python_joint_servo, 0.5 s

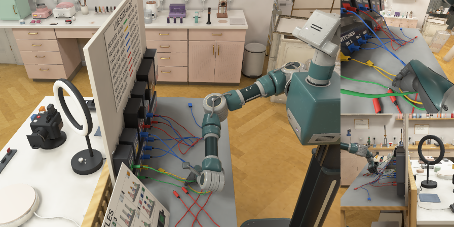R joints 74 -6 -106 73 -121 117 22, 512 54 15, 50 -17 -85, -32 -95 0, 0, tips 16 43 126, 17 52 126, 6 45 63, -10 41 56, -22 42 51. Torso joints 733. Base. Camera 576 896 972, 0 -81 -58, -100 3 -3
arm.servo_j([1.286, -0.110, -1.846, 1.280, -2.105, 2.035, 0.384])
arm.gripper.move(0.000)
arm.move_thumb(0.016, 0.043, 0.126)
arm.move_index(0.017, 0.052, 0.126)
arm.move_middle(0.006, 0.045, 0.063)
arm.move_ring(-0.010, 0.041, 0.056)
arm.move_little(-0.022, 0.042, 0.051)
torso.move(0.733)
base.move(0.000, 0.000, 0.000)

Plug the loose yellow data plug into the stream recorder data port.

arm.servo_j([1.322, -0.133, -1.923, 1.412, -1.965, 2.036, 0.558])
arm.move_thumb(0.017, 0.063, 0.118)
arm.move_index(0.021, 0.031, 0.116)
arm.move_ring(-0.010, 0.042, 0.056)
